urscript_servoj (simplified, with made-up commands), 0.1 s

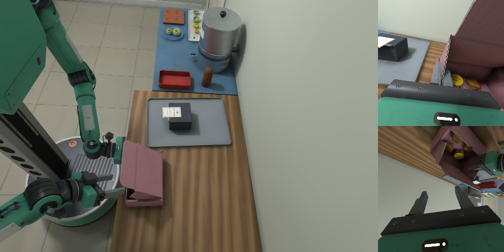R joints -5 66 -16 135 46 -42 -7, 473 -259 274, 63 47 -61, -74 60 -30, 66. L joints 10 3 -66 85 -73 -75 92, 508 -47 96, 98 17 -14, 17 -98 0, 3. Torso joints 763. Base. Camera 673 -496 1043, 1 55 -84, 99 12 9
right: servoj([-0.0876, 1.1561, -0.2841, 2.3648, 0.7995, -0.7308, -0.1204])
right: rq_move(102)
left: servoj([0.1671, 0.0486, -1.1509, 1.4792, -1.2757, -1.3006, 1.6039])
left: rq_move(249)
set_torso([0.763])
set_base([0.000, 0.000, 0.0000])

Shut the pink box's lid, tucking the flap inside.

right: servoj([0.1970, 1.1266, -0.4307, 2.3598, 0.9345, -0.9639, -0.3021])
left: servoj([0.1672, 0.0518, -1.1483, 1.4805, -1.2662, -1.2934, 1.6048])
left: rq_move(247)
set_base([0.000, 0.000, 0.0001])
